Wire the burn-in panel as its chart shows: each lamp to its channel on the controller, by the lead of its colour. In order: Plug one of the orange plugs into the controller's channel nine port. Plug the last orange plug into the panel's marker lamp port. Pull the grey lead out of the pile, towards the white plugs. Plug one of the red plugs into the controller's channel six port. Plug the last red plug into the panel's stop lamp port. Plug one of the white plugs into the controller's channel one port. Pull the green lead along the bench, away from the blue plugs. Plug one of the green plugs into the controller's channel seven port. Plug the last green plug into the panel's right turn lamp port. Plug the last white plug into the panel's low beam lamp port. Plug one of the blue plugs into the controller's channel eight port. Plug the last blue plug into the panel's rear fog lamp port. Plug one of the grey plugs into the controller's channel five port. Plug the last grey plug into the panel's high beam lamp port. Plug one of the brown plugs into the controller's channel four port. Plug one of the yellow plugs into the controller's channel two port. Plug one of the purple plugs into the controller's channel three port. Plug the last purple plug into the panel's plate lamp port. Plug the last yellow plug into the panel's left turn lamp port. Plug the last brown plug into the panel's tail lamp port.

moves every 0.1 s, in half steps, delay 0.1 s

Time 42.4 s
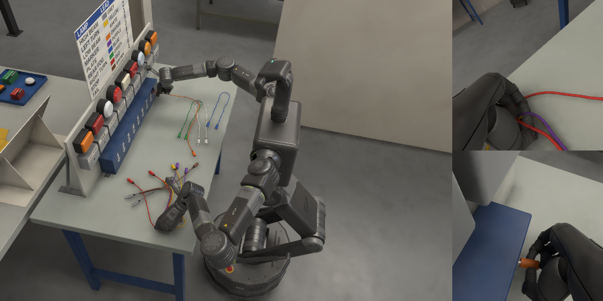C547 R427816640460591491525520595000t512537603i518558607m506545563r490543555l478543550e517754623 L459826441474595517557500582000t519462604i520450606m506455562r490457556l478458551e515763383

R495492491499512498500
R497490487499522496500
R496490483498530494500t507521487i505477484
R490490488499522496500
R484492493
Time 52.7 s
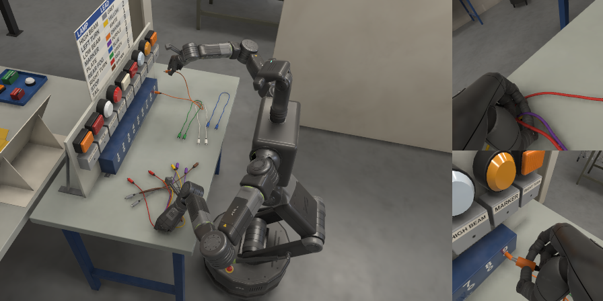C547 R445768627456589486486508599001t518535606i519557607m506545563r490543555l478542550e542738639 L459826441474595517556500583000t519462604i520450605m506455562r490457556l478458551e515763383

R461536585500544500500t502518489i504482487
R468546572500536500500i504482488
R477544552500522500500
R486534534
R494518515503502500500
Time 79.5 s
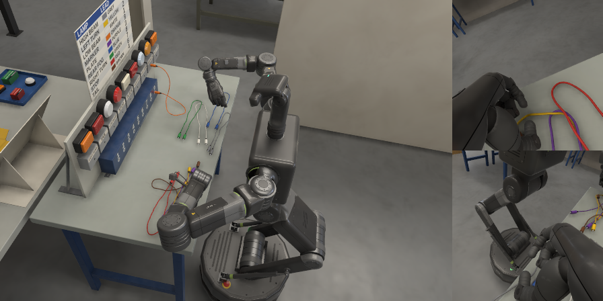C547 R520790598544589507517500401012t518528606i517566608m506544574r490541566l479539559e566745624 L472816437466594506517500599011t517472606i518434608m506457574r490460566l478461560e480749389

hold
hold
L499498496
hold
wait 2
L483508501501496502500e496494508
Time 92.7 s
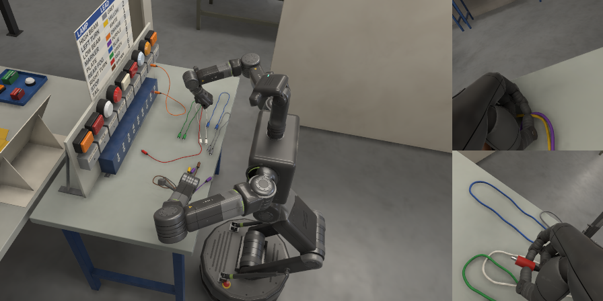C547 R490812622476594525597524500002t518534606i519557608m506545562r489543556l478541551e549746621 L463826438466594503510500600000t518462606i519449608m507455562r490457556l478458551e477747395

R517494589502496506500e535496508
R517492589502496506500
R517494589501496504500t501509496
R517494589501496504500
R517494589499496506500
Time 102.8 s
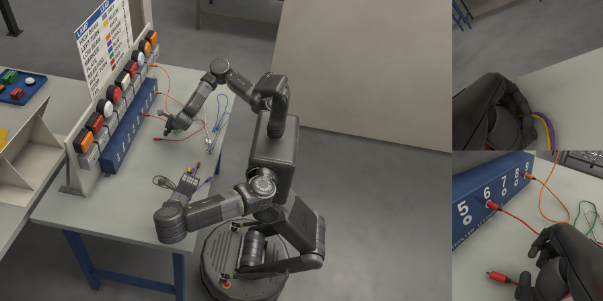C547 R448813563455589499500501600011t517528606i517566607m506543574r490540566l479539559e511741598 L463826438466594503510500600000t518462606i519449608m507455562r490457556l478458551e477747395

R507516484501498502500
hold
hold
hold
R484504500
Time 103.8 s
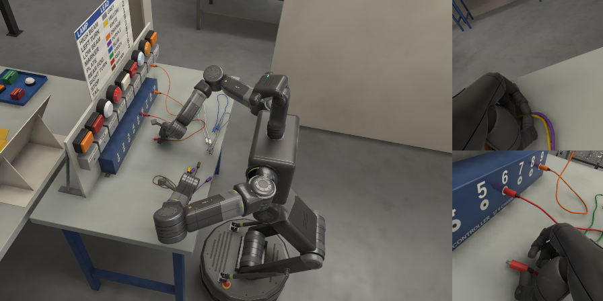C547 R439822560455589499498500600011t517528606i517566607m506543574r490540566l479539560e505747591 L463826438466594503510500600000t518462606i519449608m507455562r490457556l478458551e477747395

R497518500
hold
hold
hold
Rt500499501
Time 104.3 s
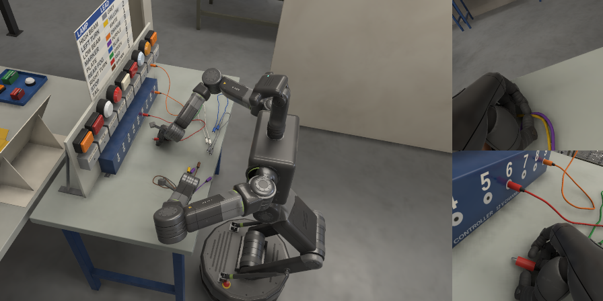C547 R438826560455589499498500600011t517528606i517566607m506543574r490540566l479539560e503750590 L463826438466594503510500600000t518462606i519449608m507455562r490457556l478458551e477747395

Rt500501501i500499501
Rt500504501i500496501
Ri500495500
Rt500504500i501495500
Ri501495500
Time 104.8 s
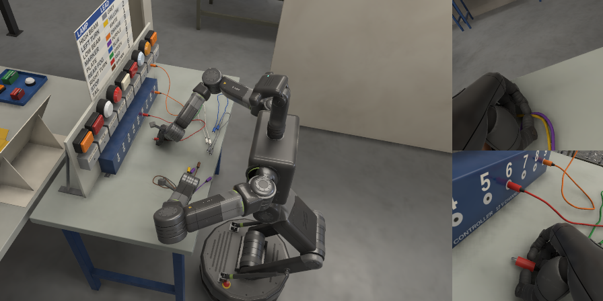C547 R438826560455589499498500600006t518532607i518562608m506543574r490540566l479539560e503750590 L463826438466594503510500600000t518462606i519449608m507455562r490457556l478458551e477747395

Ri501495500
Rt499500500i500499500
Rt501504497i501495496m500500499r500500499l500500499
Rt501512493i502488492m500500497r500500497l500500498
Rt502517491i503484490l501500497
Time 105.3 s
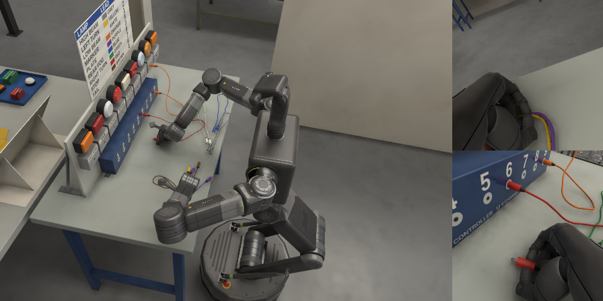C547 R438826560455589499498500600002t518533605i519558607m506543573r490540565l479539559e503750590 L463826438466594503510500600000t518462606i519449608m507455562r490457556l478458551e477747395

Rt501511494i502489494m500500497r500500497
Rt500506497i501494497m500500497r500500497l501501497
Rm500500497r500500497
Rm500500497r500500497l500500498
Rm500500497r500500497l500500498
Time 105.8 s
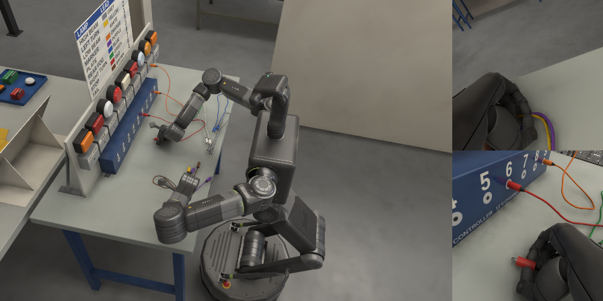C547 R438826560455589499498500600001t518535605i518558607m507543568r490540561l479540555e503750590 L463826438466594503510500600000t518462606i519449608m507455562r490457556l478458551e477747395

hold
R503492500m500500497r500501498l500501498
R503480500
R502460499497500500500
R500440497494500499500m500501499r499501499l500501499
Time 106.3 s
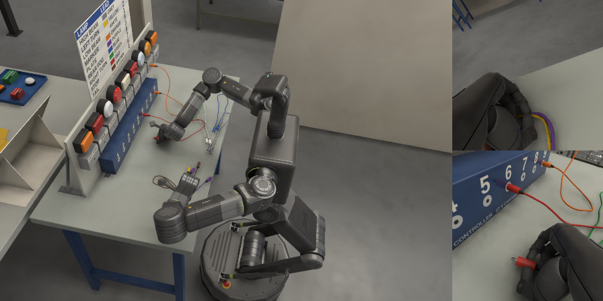C547 R438823561455589499498500600001t518535605i518558607m507544564r491541557l479540552e504749590 L463826438466594503510500600000t518462606i519449608m507455562r490457556l478458551e477747395

R497420497489504499500
R496402495483508501500
R494392492477510500500m500501499r500502499
R491390489474510500500
R486392486474510500500e514454504 Le500500500
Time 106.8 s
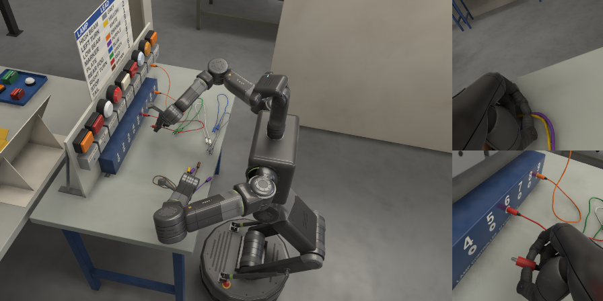C547 R437801559454588489504514599002t518535605i518558607m507545563r490542556l478541551e508740594 L463826438466594503510500600000t518462606i519449608m507455562r490457556l478458551e477747395

R482392481473510501500e507458497
R477394478473510501500e501462489
R469398474474510503500
R459422474477510503500t501506497i502492496
R448472477480508503500t501508496i502490495
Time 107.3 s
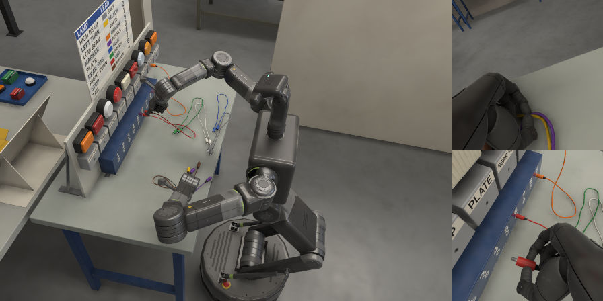C547 R430774553451583473512537592002t518535605i518558607m507545562r490543556l478541551e510729593 L463826438466594503510500600000t518462606i519449608m507455562r490457556l478458551e477747395

R446516484484506503500t501510495i502488494
R460536491491504502500t501513493i502487492
R476530496t502515492i503485491
R492516499
R500504500t502510495i502489494r500501499l500501499
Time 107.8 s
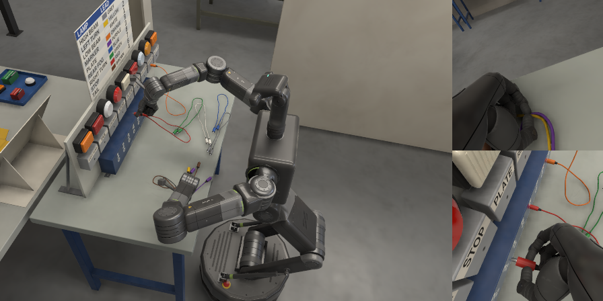C547 R419778550449580468515545588002t518535605i519557607m507545562r490543556l478541551e504732587 L463826438466594503510500600000t518462606i519449608m507455562r490457556l478458551e477747395

R503498500498500501500t501506497i500493496m500500499
R503498500
Ri498493496
Ri501493497m500500501
hold
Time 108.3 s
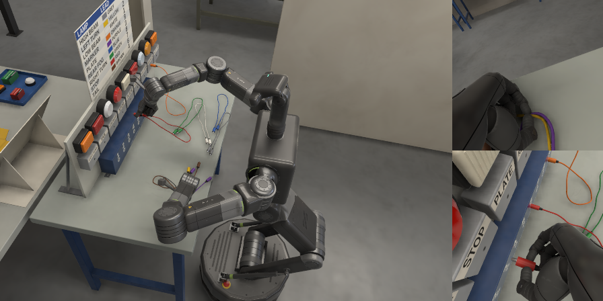C547 R419778550449579467515546588002t518534606i518558607m507545561r490544555l478542550e504733587 L463826438466594503510500600000t518462606i519449608m507455562r490457556l478458551e477747395

hold
hold
hold
hold
R481500502500502497500
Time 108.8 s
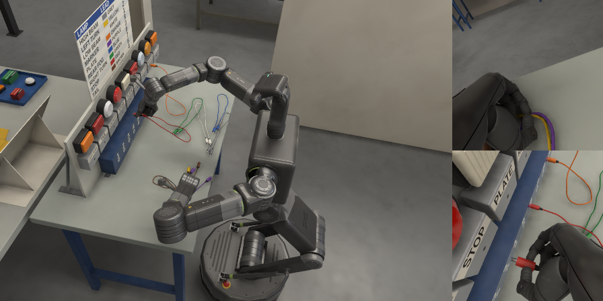C547 R419778550449579467515546588002t518534606i518558607m507545563r490544555l478542550e504733587 L463826438466594503510500600000t518462606i519449608m507455562r490457556l478458551e477747395

R461500506501502494500
R452500508501500494500
R459498507500500497500t501507496i501492495r500499501l500499501
R473498504t501509495i502490494
R484498503t502508496i502491495r499500500
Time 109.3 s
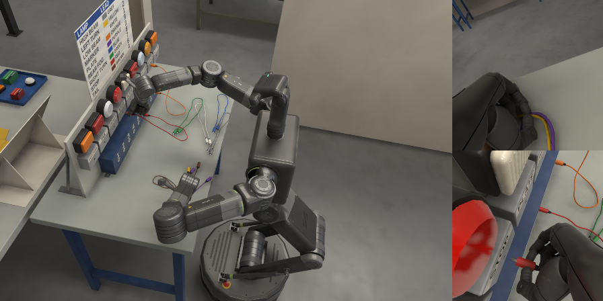C547 R410779552452581468517545587002t518535605i518558607m507545563r490543556l478542551e500734580 L463826438466594503510500600000t518462606i519449608m507455562r490457556l478458551e477747395

R490498503t501506497i501493497
R491496502
hold
R498498501
Rt502508496i502491495
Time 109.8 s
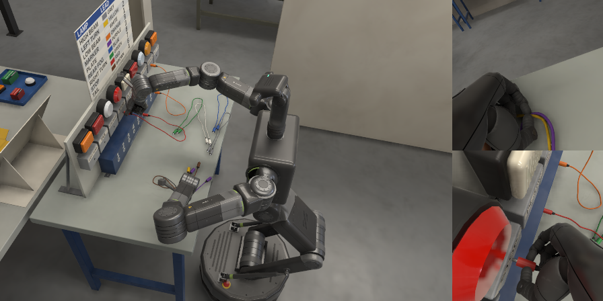C547 R408779552451581468517545588002t518535605i518558607m507545563r489543556l478541551e498734577 L463826438466594503510500600000t518462606i519449608m507455562r490457556l478458551e477747395

Rt502510495i502489494
Rt502512493i503488492
Rt502514492i503486491
R498498501500502500500t503520488i504481487
R497496500500506497500t503520487
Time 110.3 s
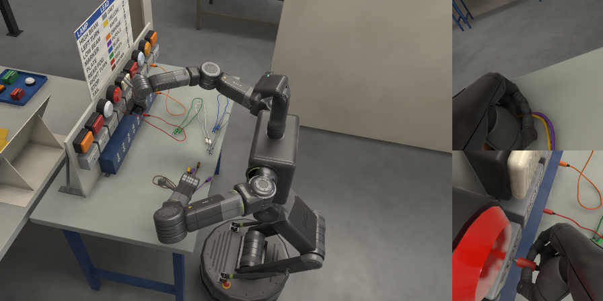C547 R408779552451581468517545587002t518535605i519557607m507545563r489543556l478541551e498734577 L463826438466594503510500600000t518462606i519449608m507455562r490457556l478458551e477747395

R494494499499508496500t504523486i505478486
R490494500499508496500i505478485
R487496503500506497500
R485496504500506497500
R485496504499506498500
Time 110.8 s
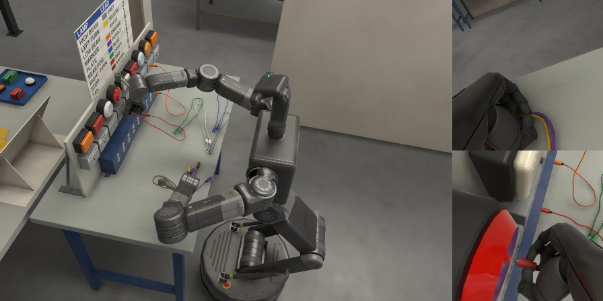C547 R406779552452583470524545586001t516535606i518557608m507545563r489543556l478541551e496734573 L463826438465594503510500600000t518462606i519449608m507455562r490457556l478458551e477747395

R483498504499506498500
R485498504
hold
hold
R491498502t504517490i504482489
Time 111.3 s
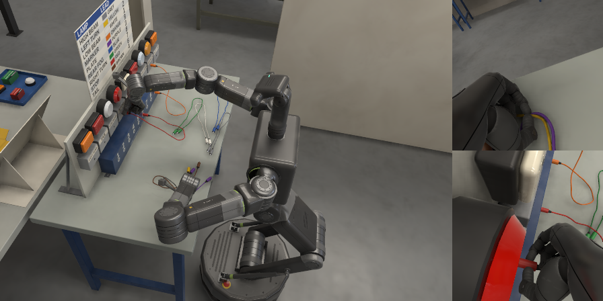C547 R405778552452583471527545585001t515535606i518557608m507545563r489543556l478541551e495735569 L463826438465594503510500600000t518462606i519449608m507455562r490457556l478458551e477747395

R494498502t501506497i501493497
R496498501t500499500i500500501
Ri500501500
R499498498t501498500i500501499
R503496497t501497500i500501499
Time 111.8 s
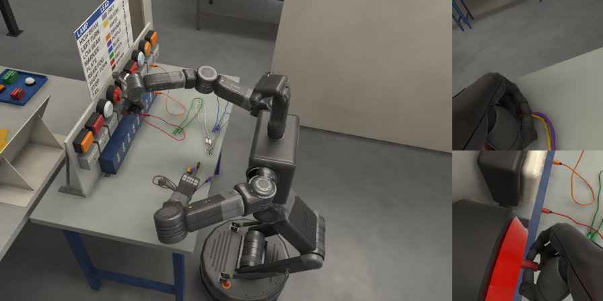C547 R404778553452583471527545585003t515534606i518560608m507545563r489543556l478541551e495734570 L463826438466594503510500600000t518462606i519449608m507455562r490457556l478458551e477747395

R515486496t500494500i499506499m500499502r500499501l500499501
R529476495t501494501i499507500m500499505r500499502
R553470493500496500500t501497501i499506500m500500506r500498506l501498505
R575470491500490500500t502500501i500502500m500500506r500499504l501499504
R594478489502472499500i500499500m500500506r500499507
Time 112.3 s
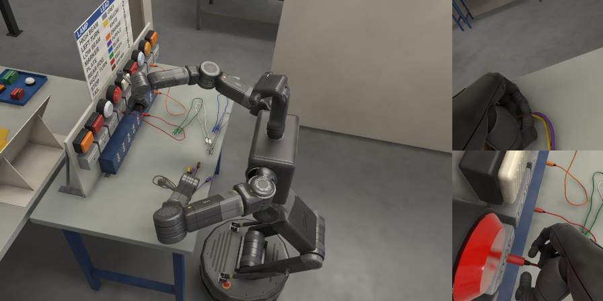C547 R412774551453583471526545586013t516528606i517567608m507545568r490541560l478539554e497732575 L463826438466594503510500600000t518462606i519449608m507455562r490457556l478458551e477747395

R604486489502454496500t501500500m500499505l501500502
R605496493502442496500r501499503
R601504498503438497500r500500502l500500502
R595516506505438496500r500500501l500500502
R590524513506438498500e569516570
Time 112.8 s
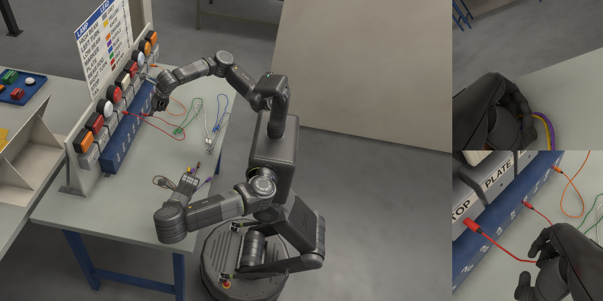C547 R438773548470584456488542590012t517528607i517566608m507543574r490540566l478539558e512730596 L463826438466594503510500600000t518462606i519449608m507455562r490457556l478458551e477747395

R580532520504438499500l501500501e568522563
R576536524504440499500l501500501e570528559
R571542528506440501500e571534553
R568544530507440502500e574536551
R565546533507440502500e576534544
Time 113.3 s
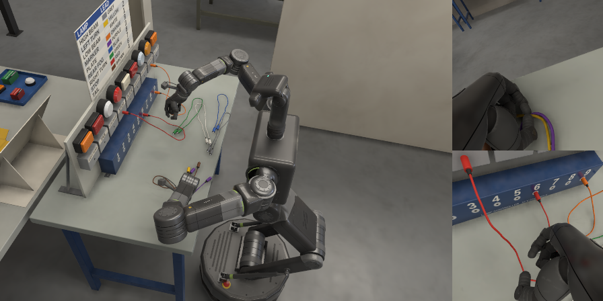C547 R458782554495587451443538573012t517528607i517566608m507543574r490540566l479539559e530737612 L463826438466594503510500600000t518462606i519449608m507455562r490457556l478458551e477747395

R565544533508440504500e580530539
R565546533507440505500
R563546531507440505500
R563550531507440505500
R566552531506440508500
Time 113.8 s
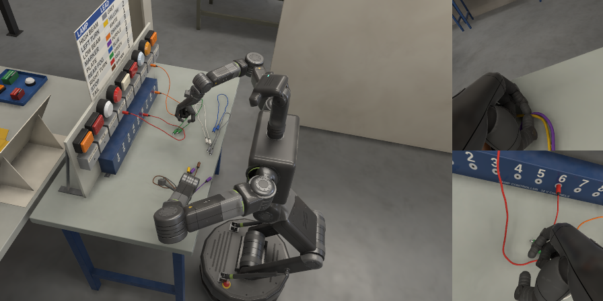C547 R475795562516590460412531536012t517528607i517566608m507543574r490540566l479539559e550745621 L463826438466594503510500600000t518462606i519449608m507455562r490457556l478458551e477747395

R568554533506442508500
R569558535508442509500
R565558530506446508500
R559556529503454507500
R546544522502468506500
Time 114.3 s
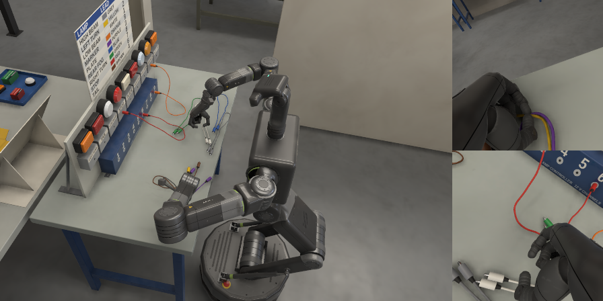C547 R493810571526593476403524490012t517528607i517566608m507543574r490540566l479539559e570751624 L463826438466594503510500600000t518462606i519449608m507455562r490457556l478458551e477747395

R533532515503484503500
R517516505501494502500
hold
hold
hold
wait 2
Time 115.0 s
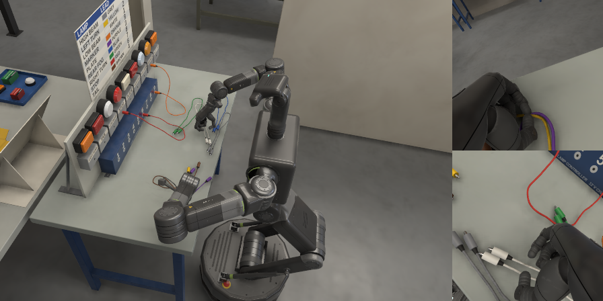C547 R498816574526594479404522480012t517528607i517566608m507543574r490540566l479539559e578752624 L463826438466594503510500600000t518462606i519449608m507455562r490457556l478458551e477747395

R497498497
hold
hold
hold
R498506481502498499500
R495516465500496497500
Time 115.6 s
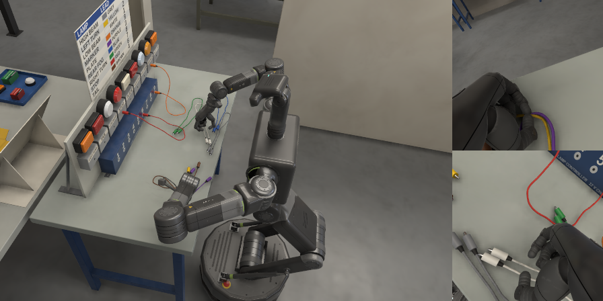C547 R498816574526594479404522480012t517528607i517566608m507543574r490540566l479539559e578752624 L463826438466594503510500600000t518462606i519449608m507455562r490457556l478458551e477747395

R494526451499494498500
R493530449500494500500
R496532463
R498526481500498500500
R499516493
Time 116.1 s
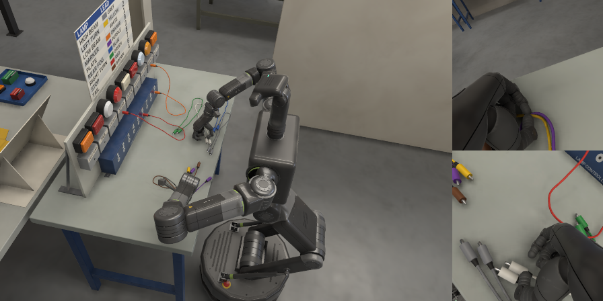C547 R497823564528594481406523476012t517528607i517566608m507543574r490540566l479539559e568753624 L463826438466594503510500600000t518462606i519449608m507455562r490457556l478458551e477747395

hold
R497502497
R493504498
R486504496
R483502495e479494499
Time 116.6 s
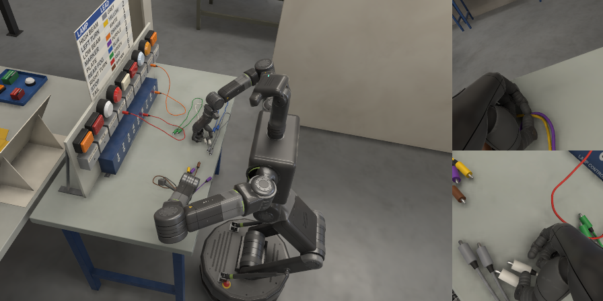C547 R496825563528594480406522475011t517528606i518564607m507543574r490540566l479539559e567754624 L463826438466594503510500600000t518462606i519449608m507455562r490457556l478458551e477747395

R482502494498500507500
R482504494495500517500
R482506494493500526500i499502501
R483506495492500532500i499503501
R490504498494500525500
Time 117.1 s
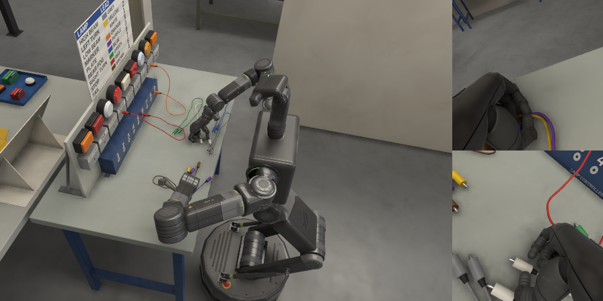C547 R490826562515596477404509475011t517528607i518564607m507543574r490540566l479539559e566754624 L463826438466594503510500600000t518462606i519449608m507455562r490457556l478458551e477747395

hold
R499500498i500502501
Ri500501501
hold
hold
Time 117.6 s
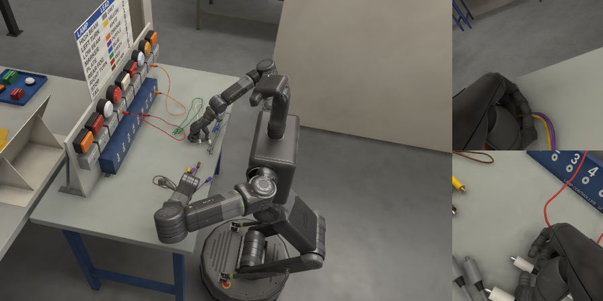C547 R489826562507597475403500475012t517528606i517567608m507544574r490540566l479539559e569754624 L463826438466594503510500600000t518462606i519449608m507455562r490457556l478458551e477747395

Rt500505500i500495500
hold
Ri501495500
Ri501495500
Ri501495500
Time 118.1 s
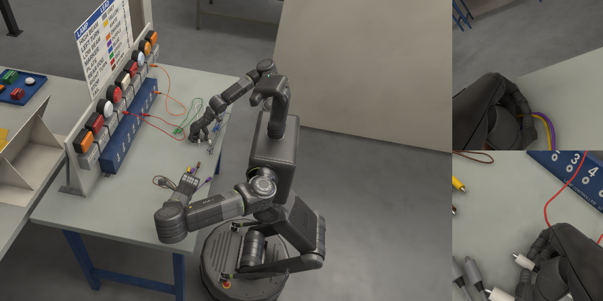C547 R489826562507597475403500475005t518532606i518561608m507543574r490540566l479539559e569754624 L463826438466594503510500600000t518462606i519449608m507455562r490457556l478458551e477747395

Rt500502500i500495500
Rt500502498i500497498
Rt501510495i502491494m500500498r500500497l500500498
Rt502517490i503485489m500500497
Rm500500497r500500497l501500497
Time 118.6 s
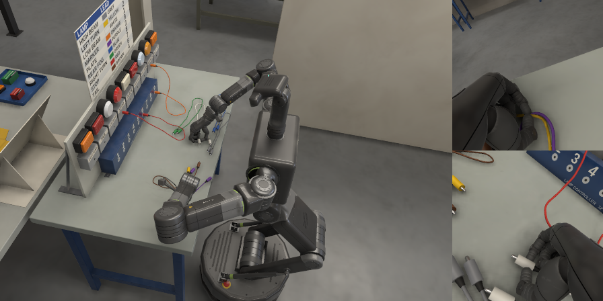C547 R489826562507597475403500475002t518534605i519557607m507544573r490540565l479539558e569754624 L463826438466594503510500600000t518462606i519449608m507455562r490457556l478458551e477747395

Rt502512495i502487494m500500497r500500497
Rt501507498i500491497m500500497r500500497l501501498
Ri501492497m500500497r500500497l500500498
Rt502509496i502490495m500500497r500500497l500500498
Rt502512494i503487493m500500497l500500498
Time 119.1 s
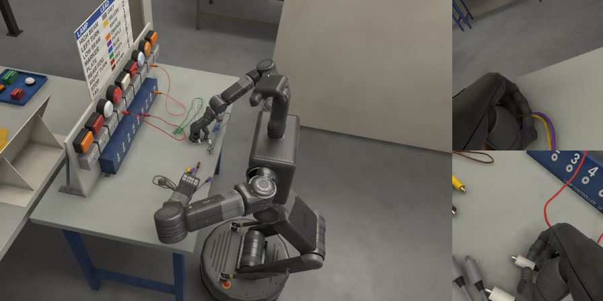C547 R489826562507597475403500475001t517535606i518558608m507544568r490540560l479540555e569754624 L463826438466594503510500600000t518462606i519449608m507455562r490457556l478458551e477747395

R499498498t502508496i502491495m500500497r500501497l500501498
R499488498m500500497l500501498
R500472497499502498500m500501498
R500448497500508497500r500501499l500501499
R497430497501518494500
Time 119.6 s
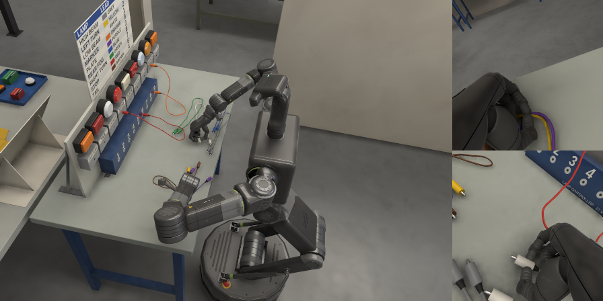C547 R489822562507597475403501476001t518535605i519558608m507544563r490541557l478541552e570754624 L463826438466594503510500600000t518462606i519449608m507455562r490457556l478458551e477747395

R490414490498534488500
R478406479496546485500i501490494m500501499r499501499
R463418463495552484500t501511495i502488493
R448440452493554482500t502513494i503487492r500501499
R438466442492556483500t502515492i503485490e374478478
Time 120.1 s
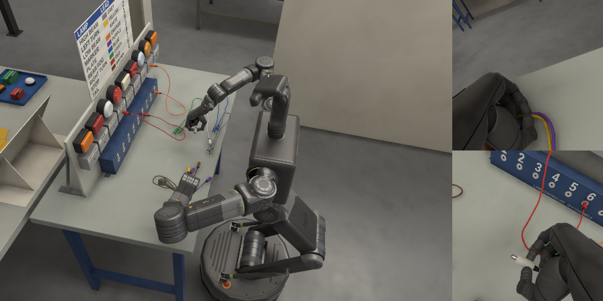C547 R484802557508595469401511510002t518535605i519557608m507545562r490542556l478542551e565751624 L463826438466594503510500600000t518462606i519449608m507455562r490457556l478458551e477747395

R433484439490558485500t502516491i503483489e370478466
R434500437489558486500t503518490i504482488
R437506440487556487500
R440510441487556490500
R438510439485558491500
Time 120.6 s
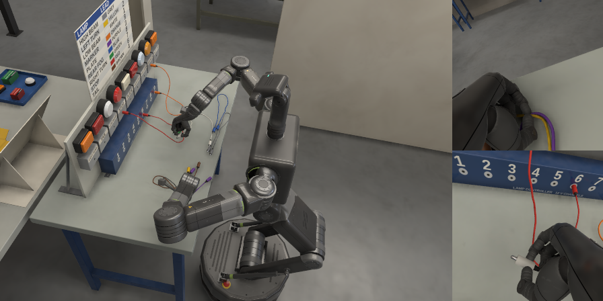C547 R467800542501590457420527554001t517535605i519557607m507546562r490543556l478542551e534747615 L463826438466594503510500600000t518462606i519449608m507455562r490457556l478458551e477747395

R438510439485558491500
R438510439484558493500
R438510439483558495500
R437512440483558498500
R436514439483558498500e437512422
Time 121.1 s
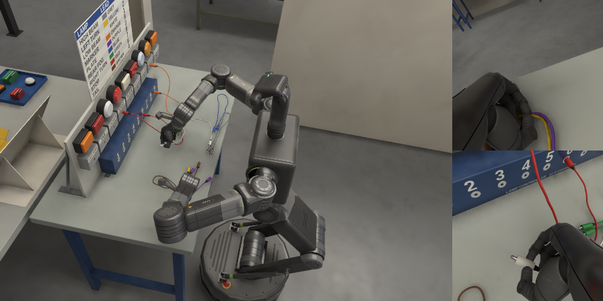C547 R450803526483584449458541581001t518535605i519557607m507546562r490543556l478542551e511750599 L463826438466594503510500600000t518462606i519449608m507455562r490457556l478458551e477747395

R433514439483558501500
R426518439483560504500
R423524446483558504500
R425532458484552505500
R432536473487544506500
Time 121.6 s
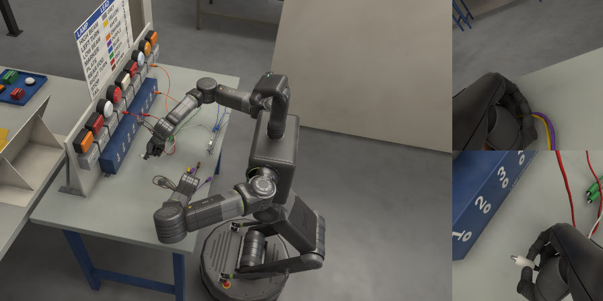C547 R430808511456576452501554584001t518535605i519557607m507546562r490543556l478542551e496755577 L463826438466594503510500600000t518462606i519449608m507455562r490457556l478458551e477747395

R447534489493528503500
R464524500
R484514505500502503500
R495504504t503516491i504484489
Rt502512495i502487493r499501499l500501499
